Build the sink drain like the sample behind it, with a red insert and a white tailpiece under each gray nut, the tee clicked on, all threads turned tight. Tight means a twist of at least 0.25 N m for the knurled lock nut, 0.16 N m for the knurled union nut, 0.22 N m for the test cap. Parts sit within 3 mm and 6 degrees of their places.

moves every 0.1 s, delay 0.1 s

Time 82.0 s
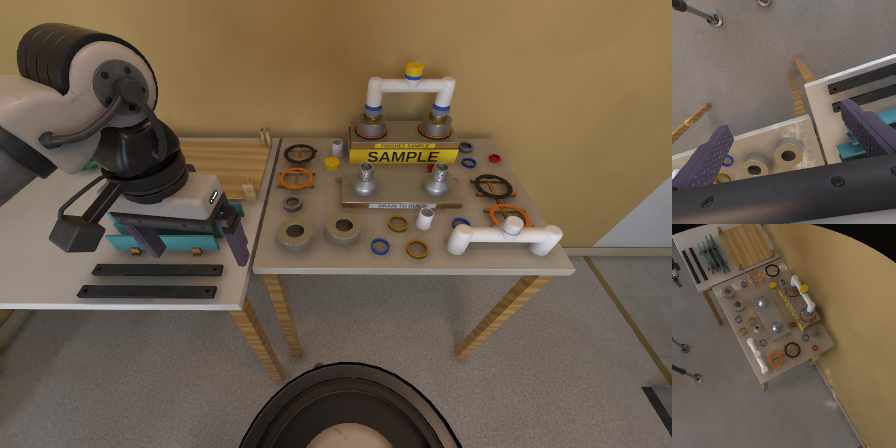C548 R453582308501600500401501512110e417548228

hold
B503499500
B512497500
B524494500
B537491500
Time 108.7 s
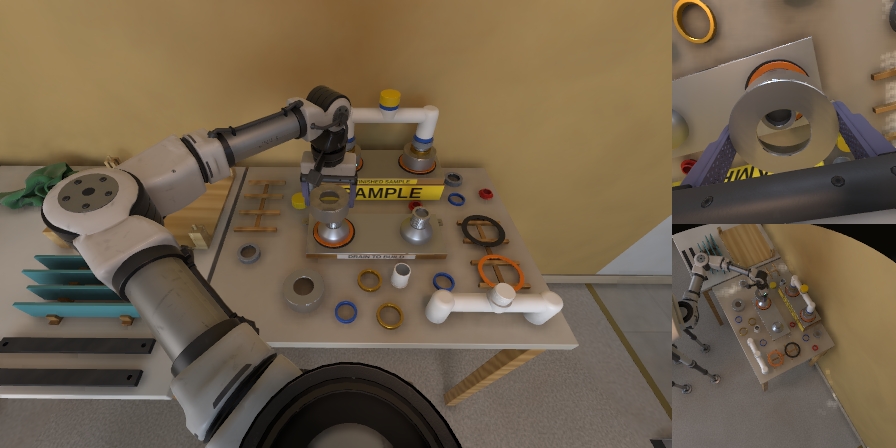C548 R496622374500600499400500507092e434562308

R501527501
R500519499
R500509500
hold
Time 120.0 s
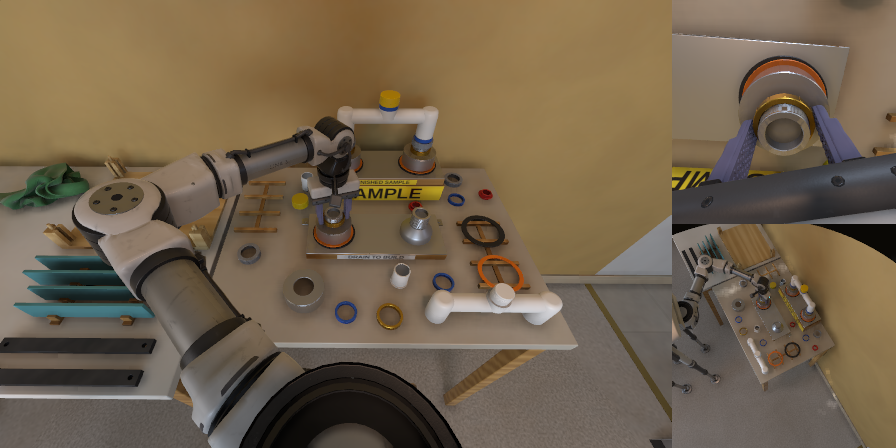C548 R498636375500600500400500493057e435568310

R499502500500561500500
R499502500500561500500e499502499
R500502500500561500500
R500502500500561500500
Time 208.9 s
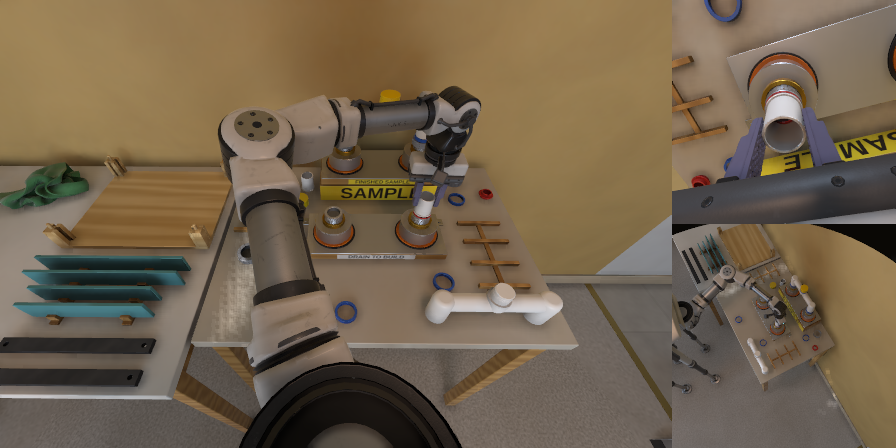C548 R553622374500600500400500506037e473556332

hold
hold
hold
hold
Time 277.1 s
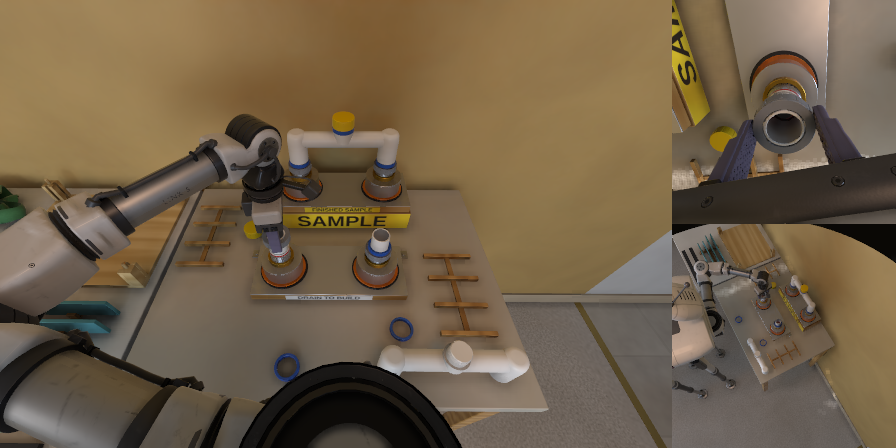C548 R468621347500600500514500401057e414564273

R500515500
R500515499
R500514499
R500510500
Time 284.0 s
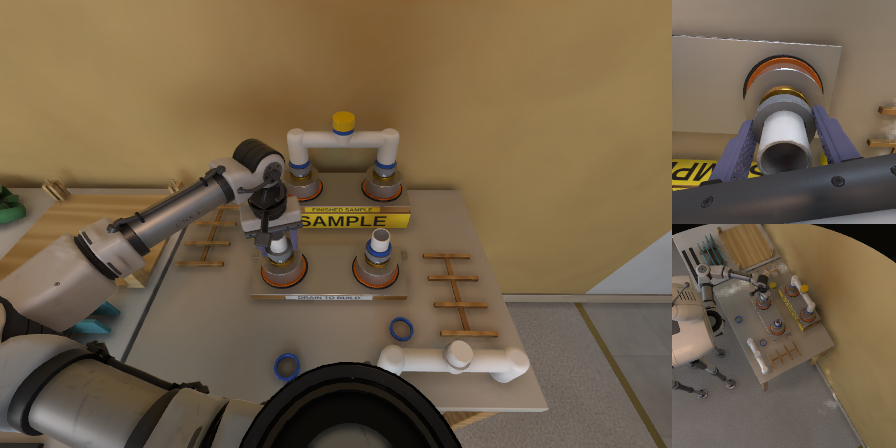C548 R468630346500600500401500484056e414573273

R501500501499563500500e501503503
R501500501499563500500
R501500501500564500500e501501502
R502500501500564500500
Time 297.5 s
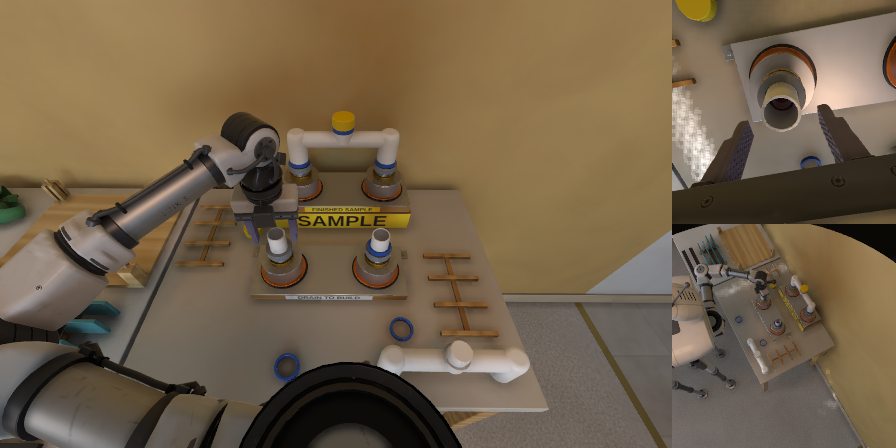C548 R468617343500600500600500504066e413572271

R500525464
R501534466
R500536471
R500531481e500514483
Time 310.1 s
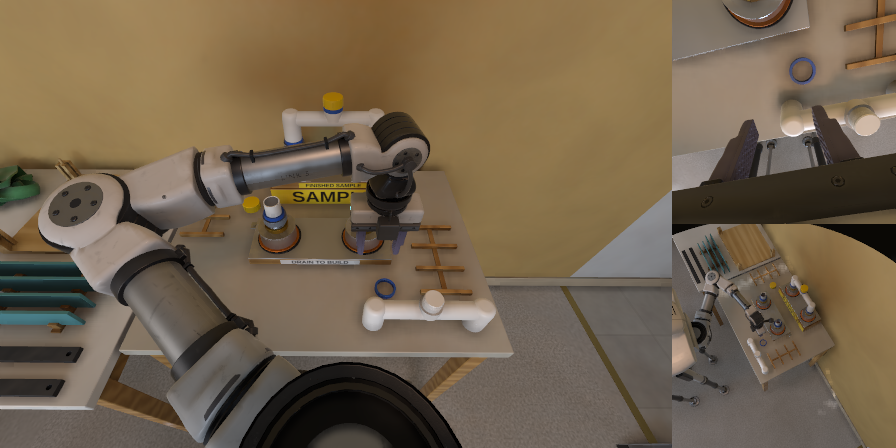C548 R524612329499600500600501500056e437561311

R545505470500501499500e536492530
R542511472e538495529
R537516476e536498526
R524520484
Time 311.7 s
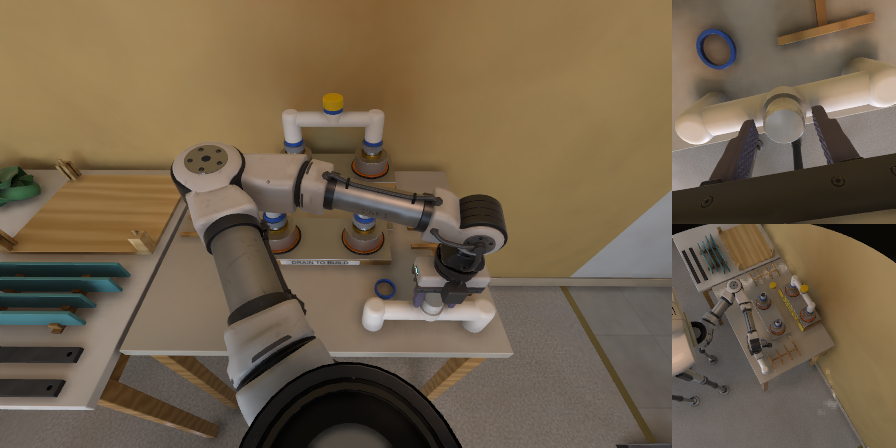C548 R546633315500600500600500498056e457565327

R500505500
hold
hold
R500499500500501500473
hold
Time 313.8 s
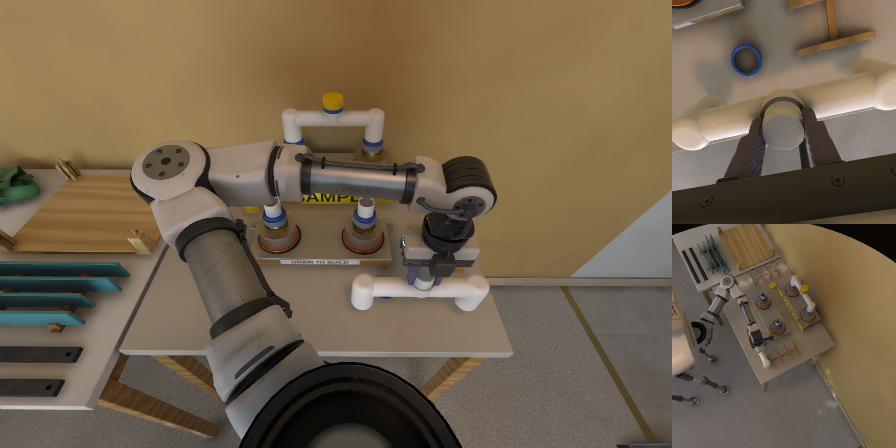C548 R539620322500600500600500497037e448561320

R465475534
R465476534e480497480
R465476534e484494482
R464475534e487494484
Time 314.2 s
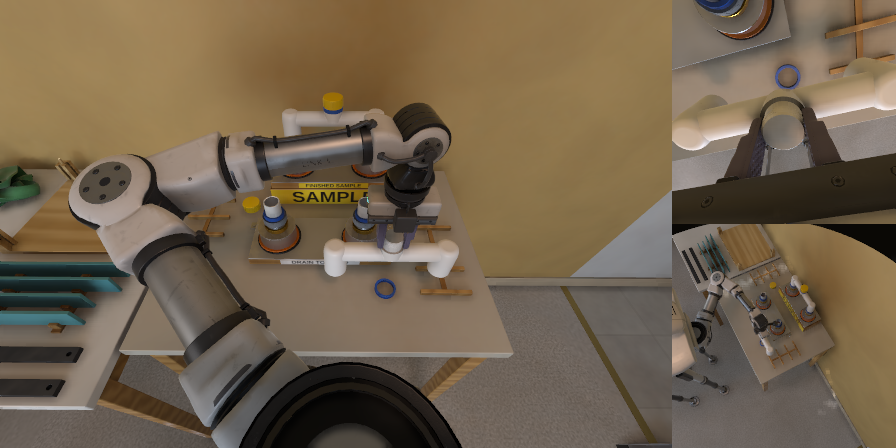C548 R525609336501600500600499497037e437560311

R464475533e490496487
R465476533e492496489
R465476533e495485488
R465477534e498477488
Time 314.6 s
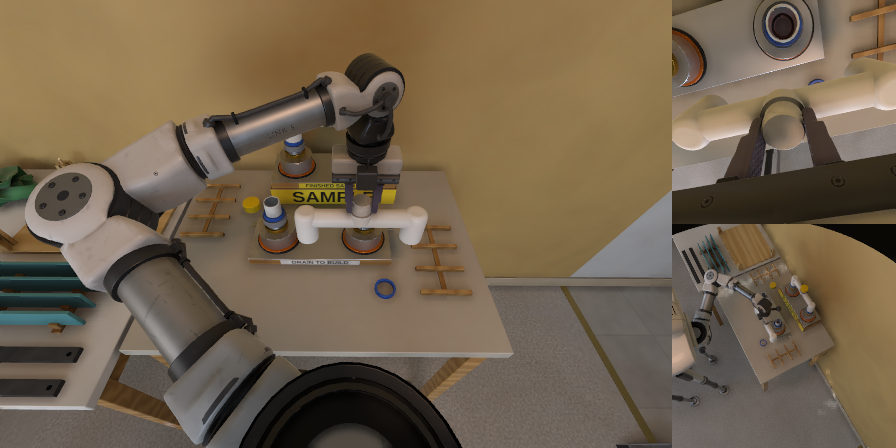C548 R510599350501600500600499497037e433558305

R464478534500499501500e500481492
R466484533e501492498
R468491530e501500501
R478503521e500504502
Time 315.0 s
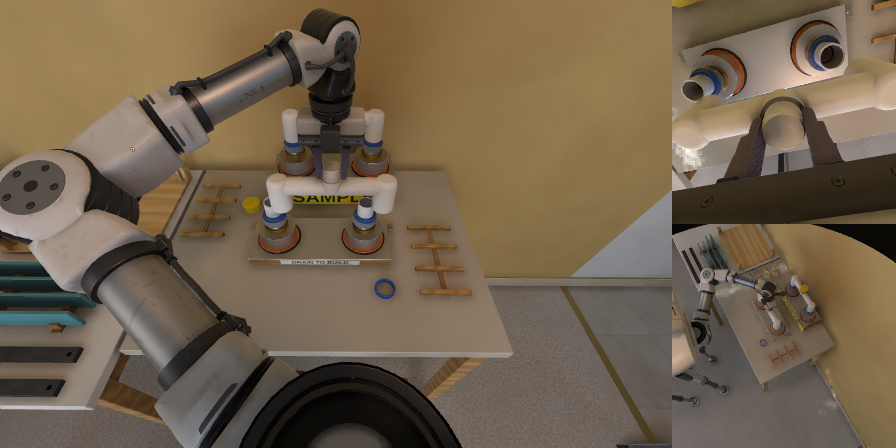C548 R496591364500600500600500497037e432552302

R488511512e498508501
R496511505e499505501
R499506501
hold
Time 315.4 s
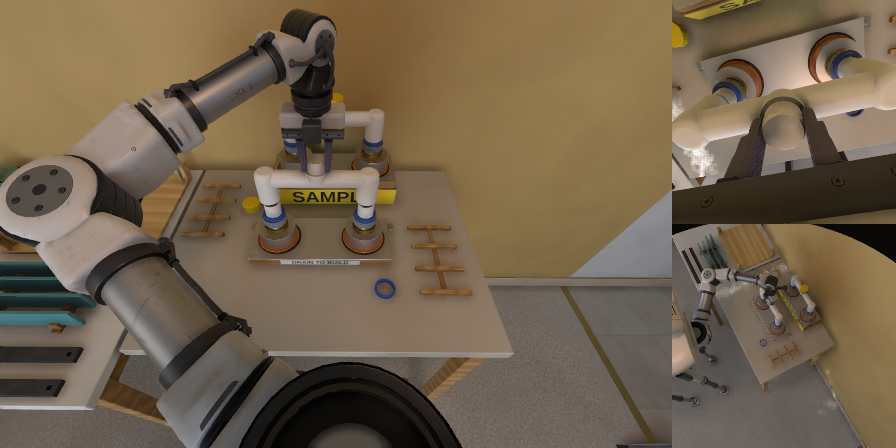C548 R489593370500600500600500497037e432554302

R501500499
hold
R500500500
R500500500
R500502500500501499500
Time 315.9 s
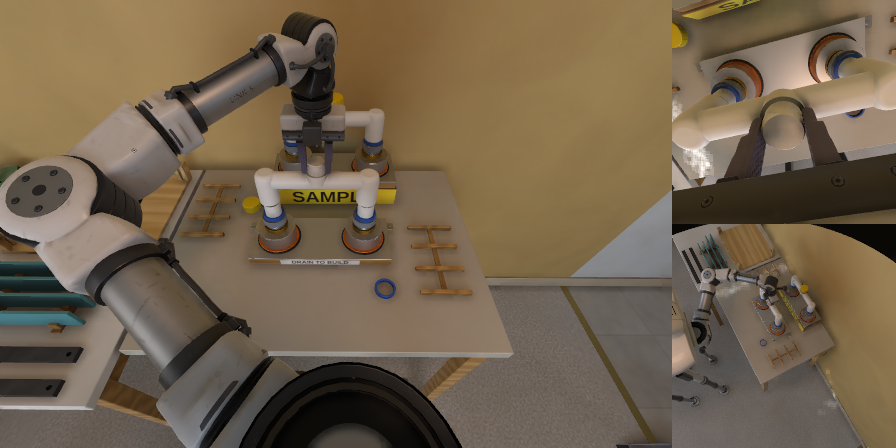C548 R489594370500600500600500497037e432554302

R500503500
R500503500
hold
R500501500
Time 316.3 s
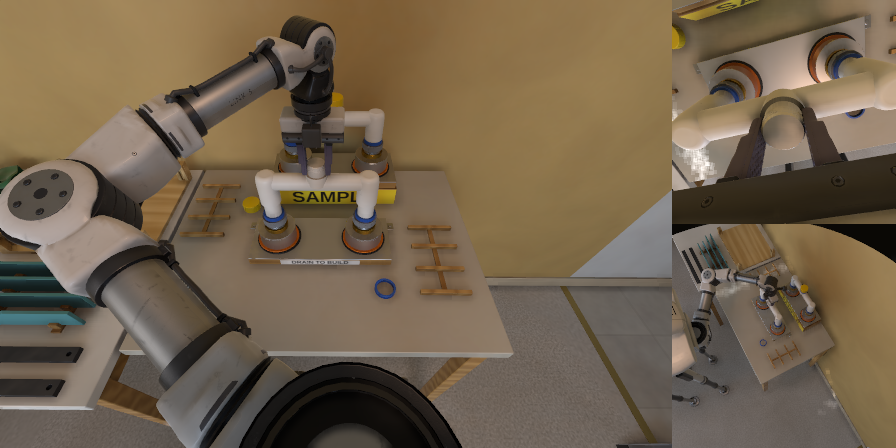C548 R490595370501600500600499497037e431555302

R500502500
hold
R500502499
R500503500
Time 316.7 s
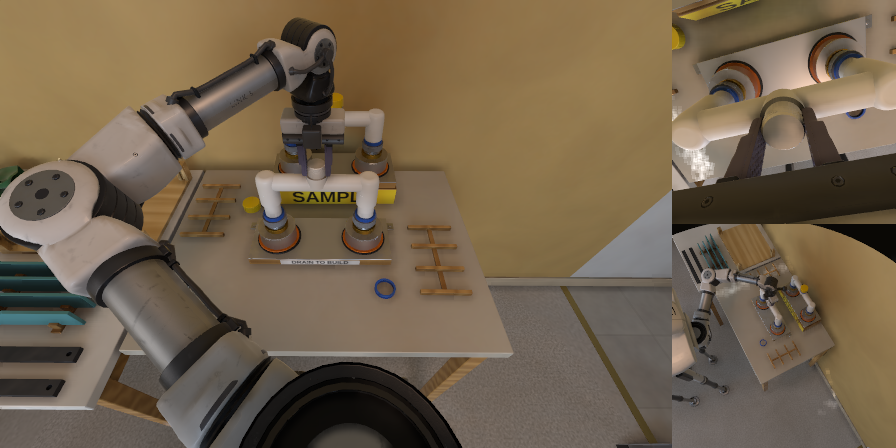C548 R490595370501600500600499497037e431555303

R500500500
hold
R500499500
hold
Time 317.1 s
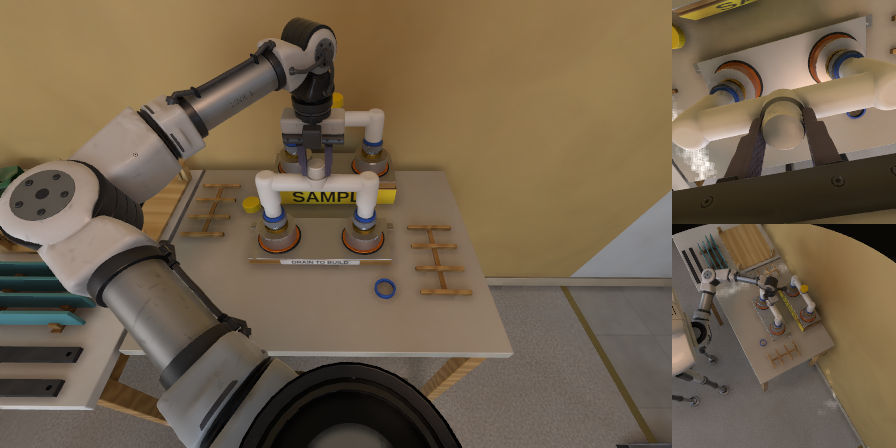C548 R490595370501600500600499497037e431555302

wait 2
R501500500
R501500500500500499500
R501500500
R501500501
R500500501
R499500501
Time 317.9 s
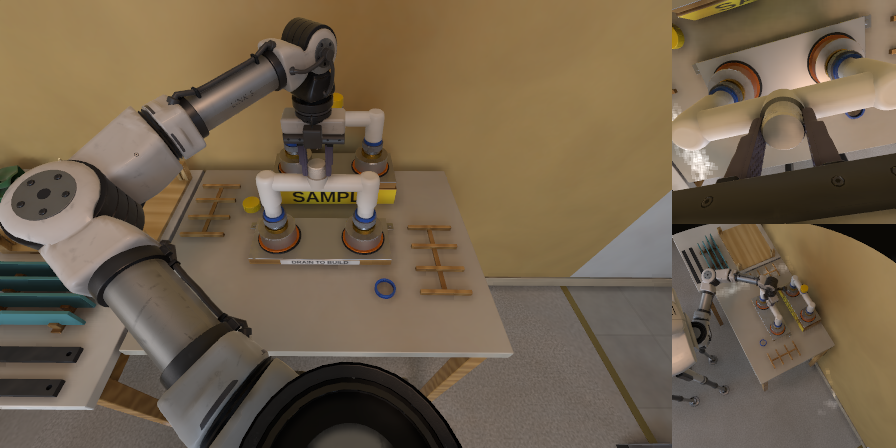C548 R490595370501600500600499497037e431555303

hold
R499501500
R499501499
hold
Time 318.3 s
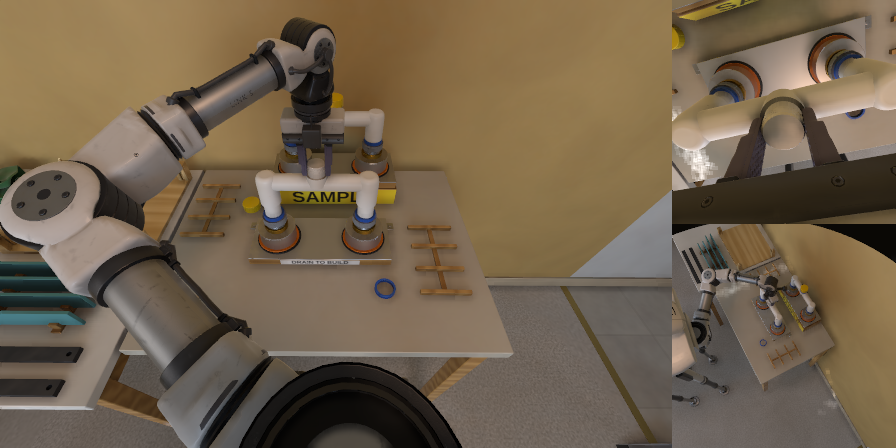C548 R489595370501600500600499497037e431556303

R500501499
R501501499
hold
R502501500
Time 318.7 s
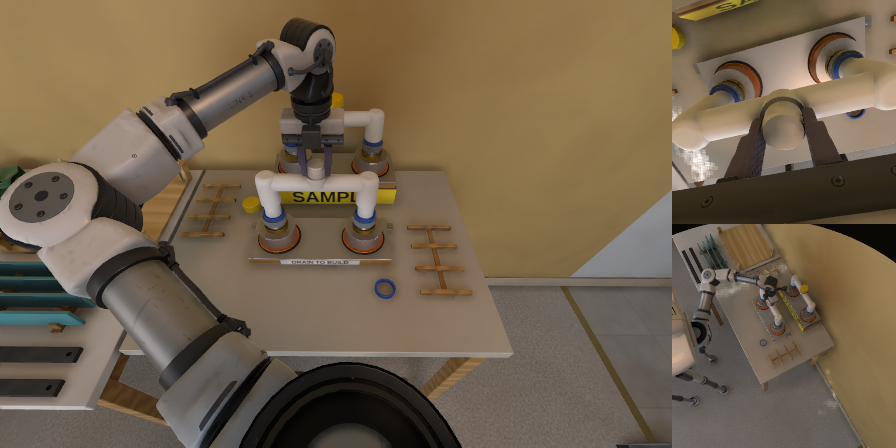C548 R490595370501600501600499497037e431556302

R501501500
R500501501
R499500500
hold
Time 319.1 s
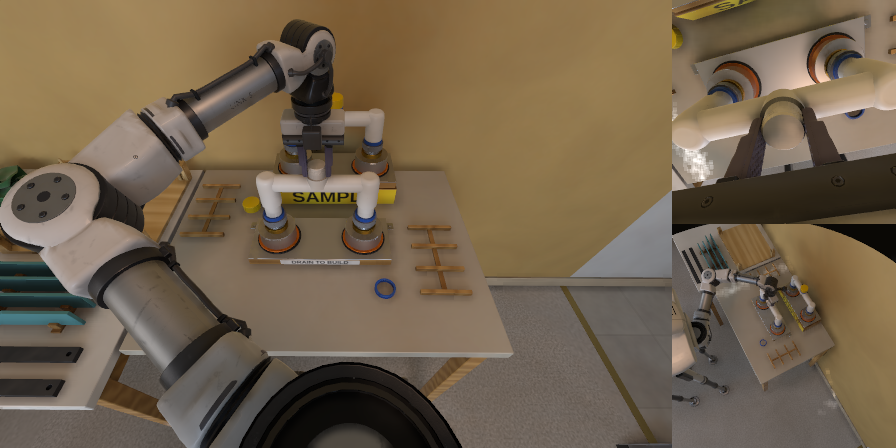C548 R490596370501600500600499497037e431556303

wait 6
R501503499
R501508499
R500512500
R500514500
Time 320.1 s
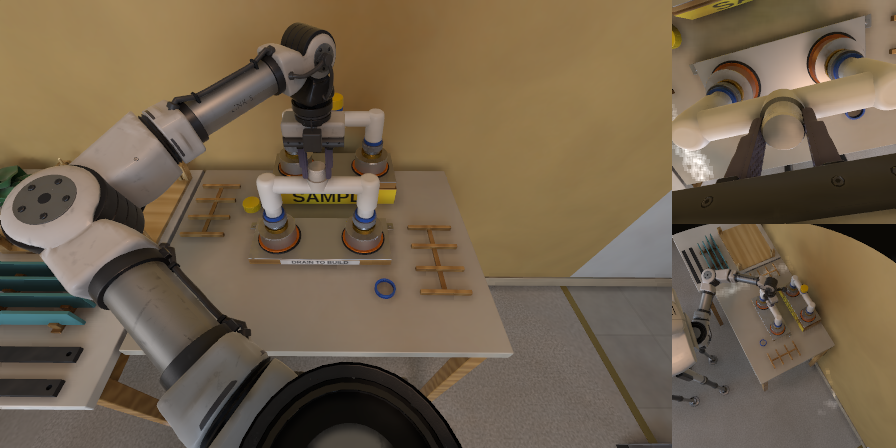C548 R490598370501600500600499497037e431557302

R500513500
R500510500e499501499
R500507500
R500505500
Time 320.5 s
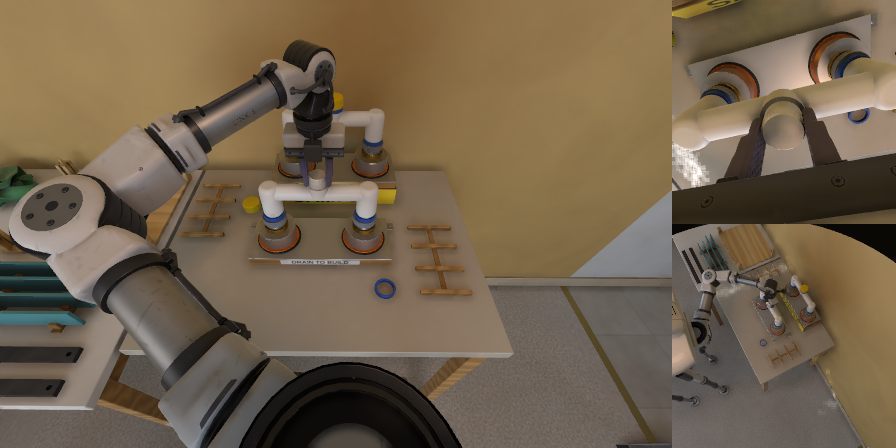C548 R490603370502600500600498497037e430560302

R501506500
R500508500
R500510500
R500513500
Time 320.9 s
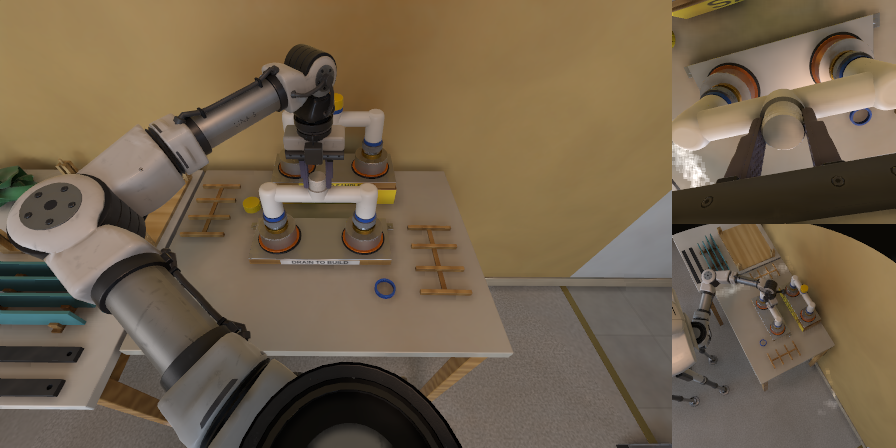C548 R490604370501600501600499497037e430560303

R500515500
R501516500
R501517500
hold
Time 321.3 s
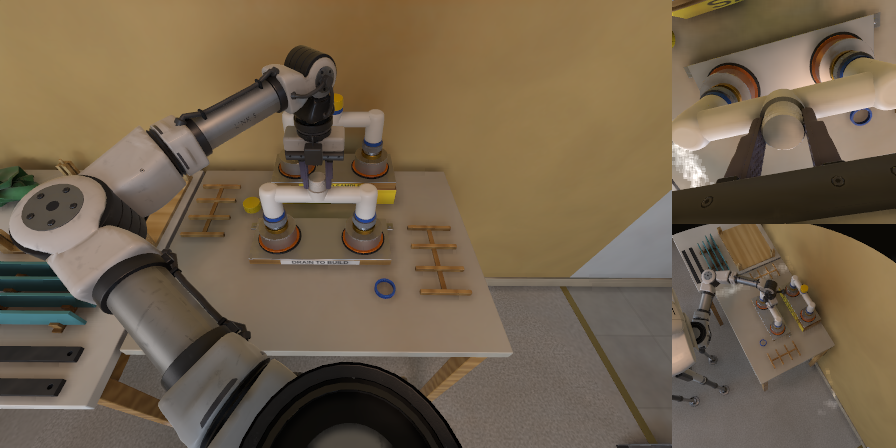C548 R490604371501600501600499497037e430560303

hold
R500513500
R500508500
R501503500
R501498500
R501497500
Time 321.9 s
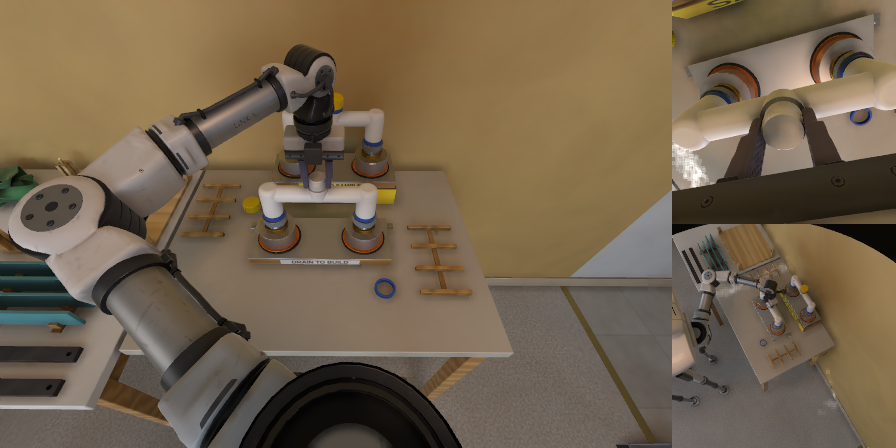C548 R490604370501600501600499497037e430560303

hold
hold
R501498500
R501500500499500500515
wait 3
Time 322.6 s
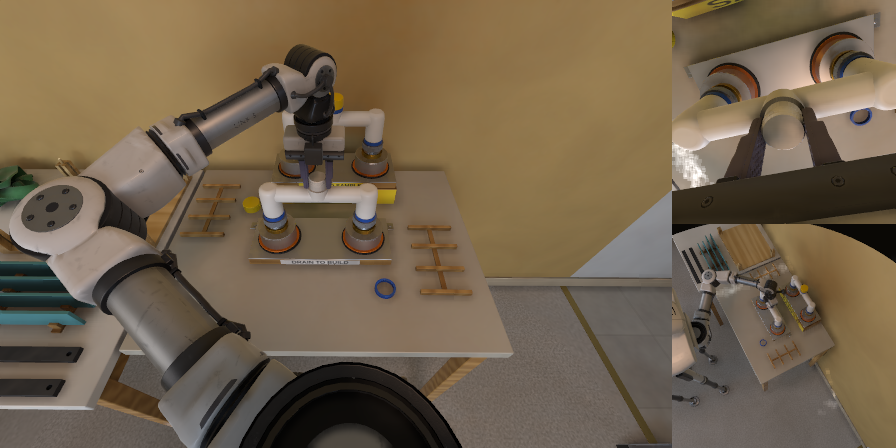C548 R490604370501600501600499497037e430560303

R500500500
hold
hold
hold
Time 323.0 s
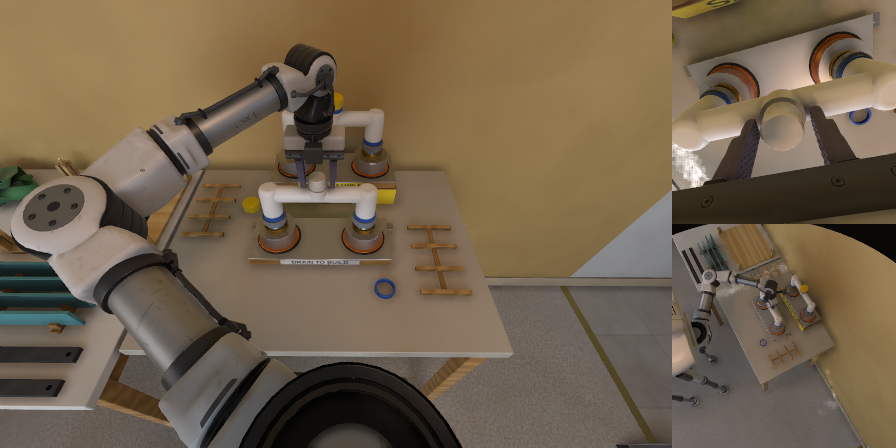C548 R490604370501600500600499497052e430560303

hold
R500487500e502492500
R500475499500500500514e503485499
R502467495e504481498
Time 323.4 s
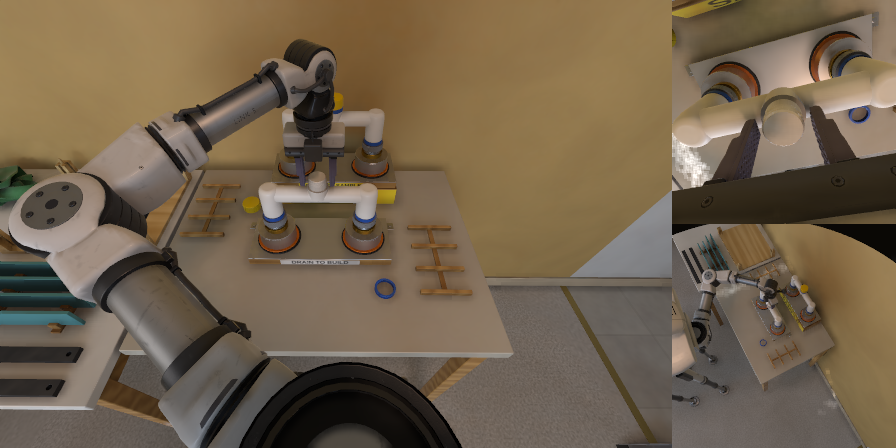C548 R490600370501600500600499497052e430559303

R505471489e502484496
R511486478500501500500e497492492
R516504468e493500490
R520520463500502500500e491506490
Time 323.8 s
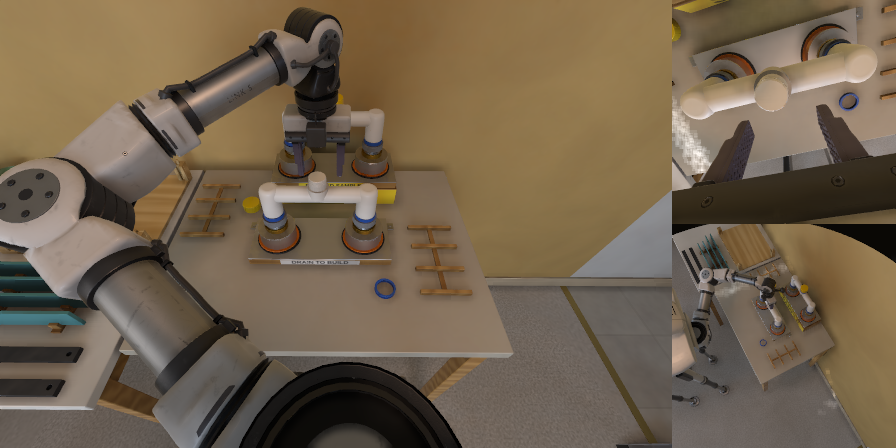C548 R493592364501600500600499496066e431553301

R522528463500502500500e492510493
R526532465500502500500e495512498
R529534468500502500500e499512504
R533534472499503500500e504510511
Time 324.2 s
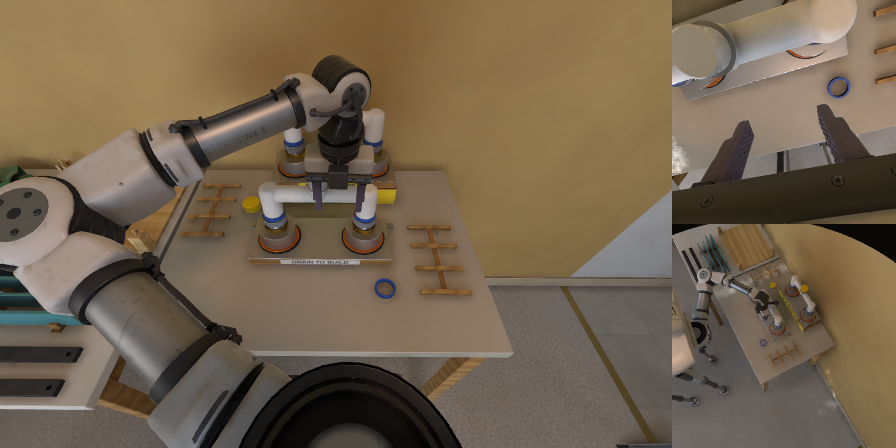C548 R502603349500600501600500493066e428557298

R536533476499503500500e509508517
R538534480500502499500
R538536483500502499500
R534540486500502500500
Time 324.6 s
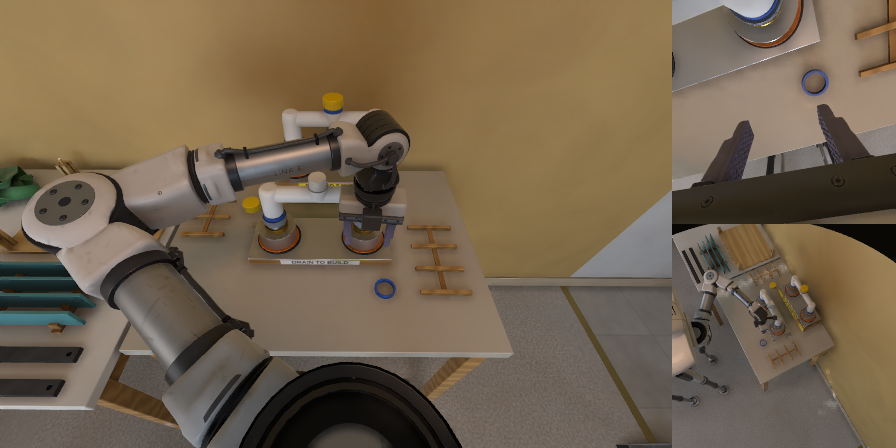C548 R517618339500600500600500490066e431561304

R528544489500502500500e519516523
R520549492500502500500e515520518
R513549495e510524513
R507541497e506522508
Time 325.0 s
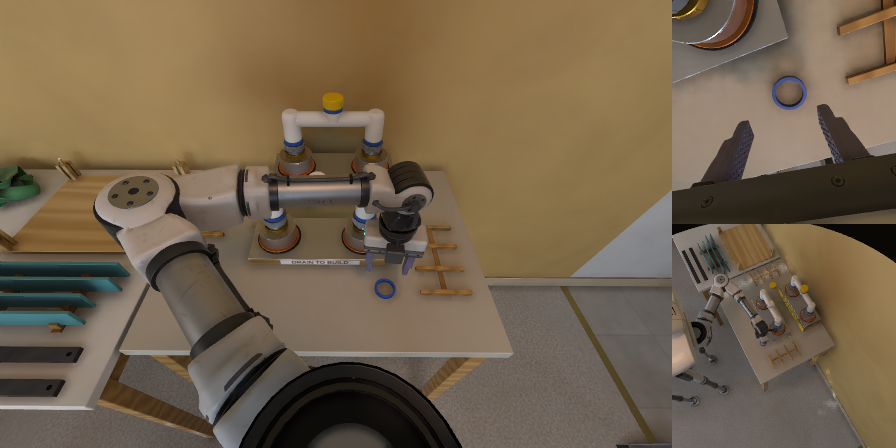C548 R527637335500600500599500487066e439568314

R503529499500501500500e503515504
R500516500e500507501
hold
hold
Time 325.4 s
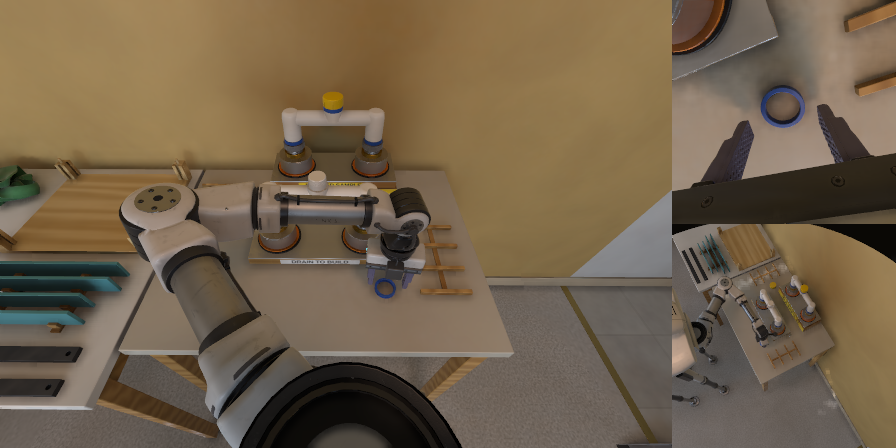C548 R528647334500600499599500486066e441575316

hold
R500508501
R500516501
R501519501
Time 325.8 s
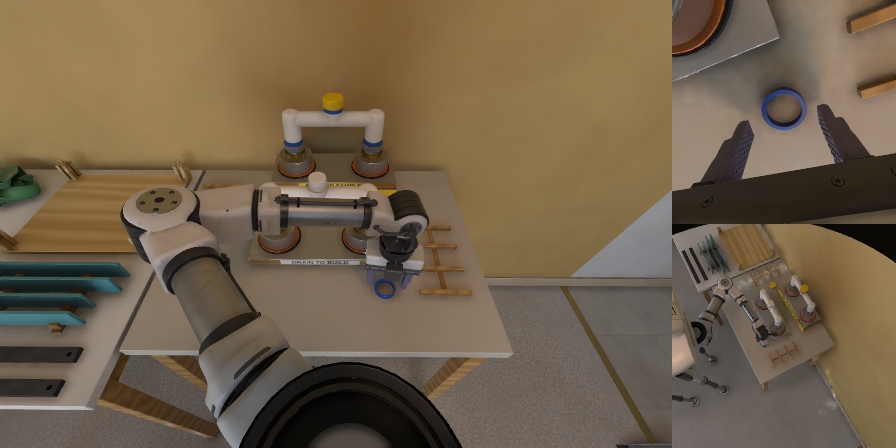C548 R528649335500600500599500486066e441575316

R501516501
R500511500
R500505500
hold
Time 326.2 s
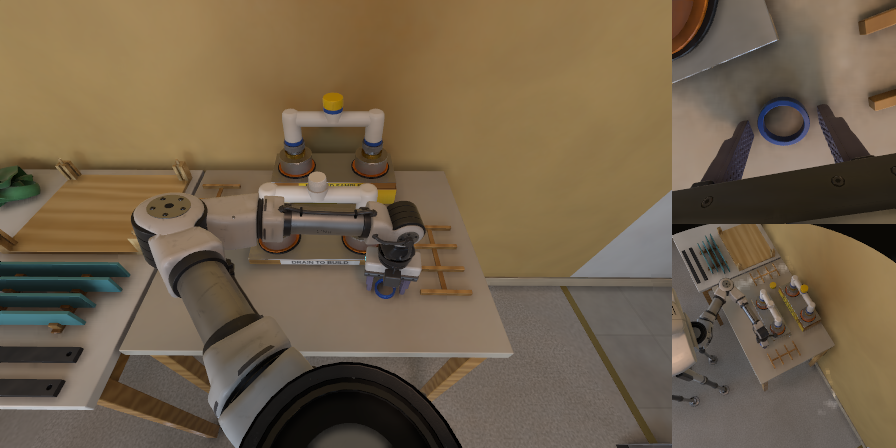C548 R528655335500600500599500486066e441579317

hold
R500500500500500499479
hold
hold
hold
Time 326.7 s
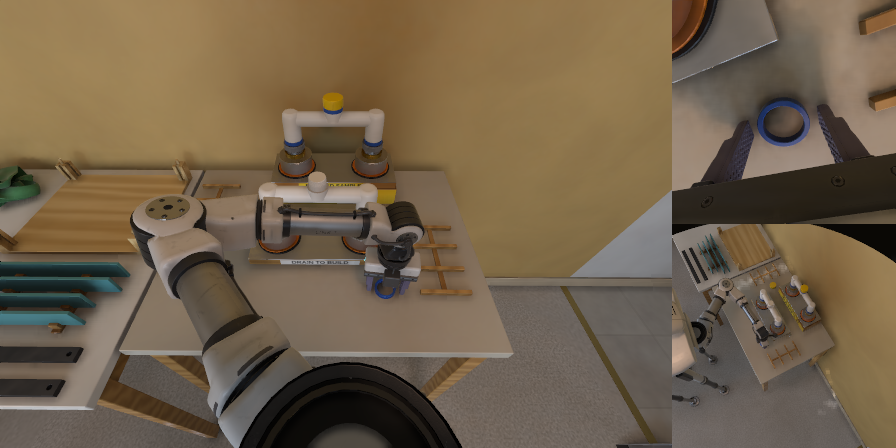C548 R528655335501600500599499486066e441580317

hold
hold
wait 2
R500487500
R499472500
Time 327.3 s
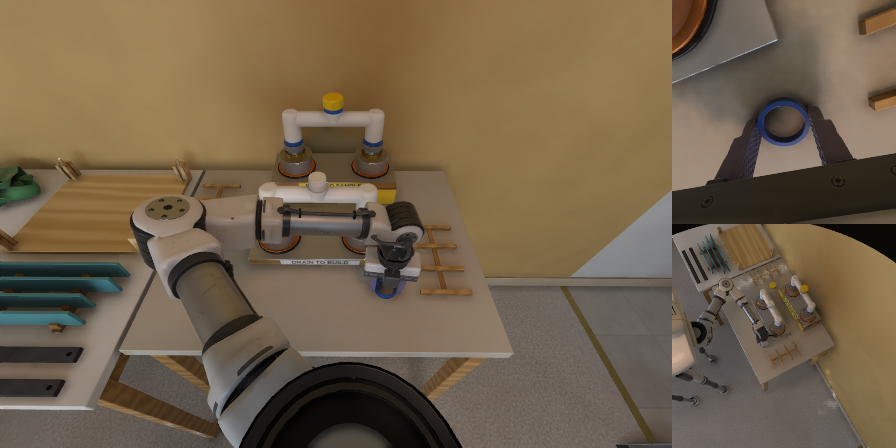C548 R528655335501600500599499486049e441580317

R497457502e497475496
R495450504e496471494
R491446507500500501500e493471491
R488446510e492474489
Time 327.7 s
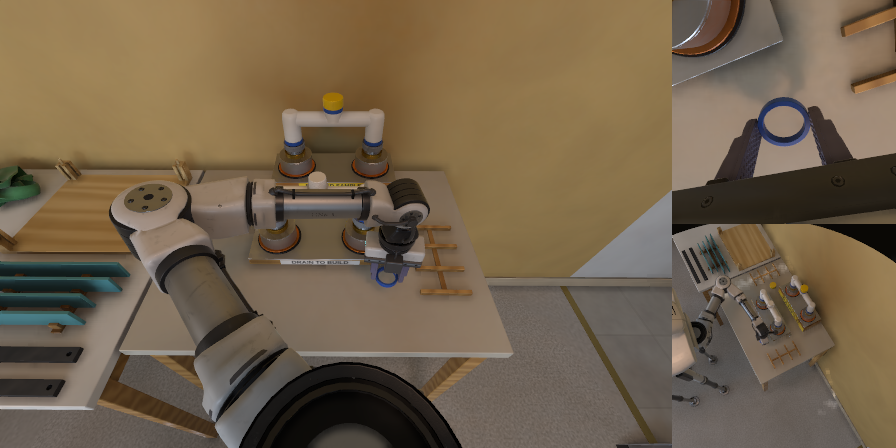C548 R527640335501600500599499486049e439571315

R484448515e491476487
R480451518e491479486
R475455522e490483485
R472458525e492484486
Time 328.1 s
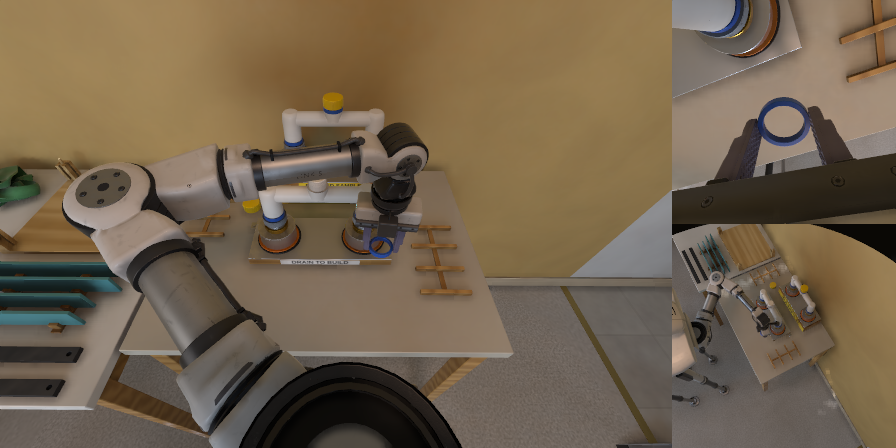C548 R521618341500600500599500486049e436561310

R470461528
R469463529
R468464529
R467465529e499488494
